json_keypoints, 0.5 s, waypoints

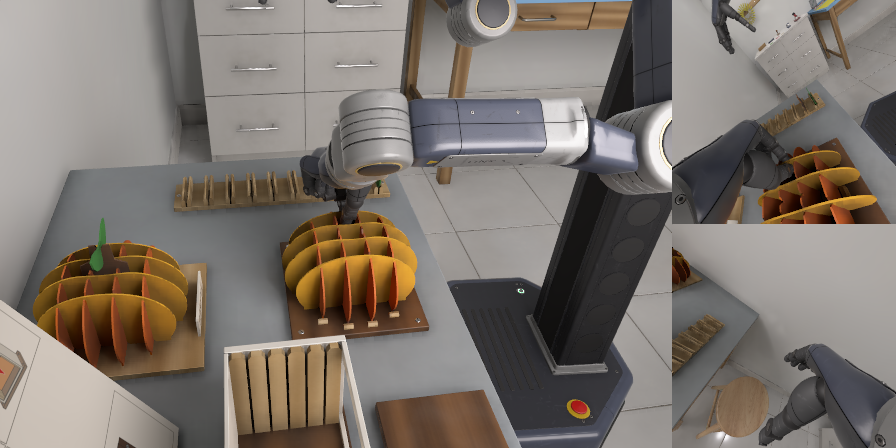R 501 -137 252, 0 0 -100, 100 0 0, 96, tips 15 -12 123, 21 106 124, 4 106 125, -13 107 122, -28 104 102. L 454 274 88, 0 -12 -99, -20 97 -12, 0, tips 15 -41 124, 16 -53 126, 7 -44 65, -10 -41 58, -22 -41 52. Base. Camera 530 898 539, -8 -80 -60, -100 8 3
{"right": {"points": [501.1, -137.1, 371.8, 442.8, -137.3, 251.9, 558.8, -137.3, 251.7], "thumb": [14.9, -12.1, 123.1], "index": [21.1, 105.6, 124.2], "middle": [4.0, 106.3, 125.3], "ring": [-12.5, 106.7, 121.6], "little": [-28.1, 104.4, 102.2]}, "left": {"points": [453.0, 289.0, 207.0, 451.6, 284.0, 86.7, 455.6, 264.6, 89.1], "thumb": [14.8, -40.7, 124.3], "index": [16.4, -53.2, 125.6], "middle": [6.7, -44.4, 65.3], "ring": [-10.3, -41.2, 57.5], "little": [-21.6, -40.8, 52.3]}, "base": [0.0, 0.0, 0.000]}

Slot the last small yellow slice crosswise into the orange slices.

{"right": {"points": [501.1, -137.1, 371.8, 442.9, -137.2, 251.9, 558.9, -137.2, 251.7]}, "left": {"points": [453.1, 288.6, 204.7, 451.8, 283.7, 84.4, 455.7, 264.2, 86.8], "thumb": [14.8, -44.2, 122.8], "index": [16.9, -49.2, 124.1], "middle": [6.7, -44.4, 65.2], "ring": [-10.5, -41.4, 57.4], "little": [-21.2, -40.8, 52.1]}}
